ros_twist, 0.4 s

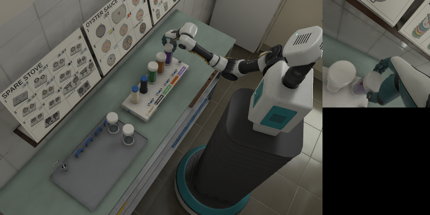R 536 -395 188, 1 1 -100, 85 -52 0, 51, tips 15 13 125, 24 79 125, 6 80 125, -9 41 57, -22 41 51. Base. Camera 352 784 1485, 8 -51 -86, -96 -27 8

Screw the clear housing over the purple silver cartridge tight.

twist: {linear: {x: 0.001, y: 0.001, z: 0.000}, angular: {x: -0.02, y: 0.01, z: -1.90}}
gripper: {position: 0.037}
thumb: {thumb_x: 0.000, thumb_y: 0.000, thumb_z: 0.000}
index: {index_x: 0.000, index_y: 0.000, index_z: 0.000}
middle: {middle_x: 0.000, middle_y: 0.000, middle_z: 0.000}
ring: {ring_x: 0.000, ring_y: 0.000, ring_z: 0.000}
little: {little_x: 0.000, little_y: 0.000, little_z: 0.000}
cmd_vel: {linear: {x: 0.000, y: 0.000}, angular: {z: 0.000}}
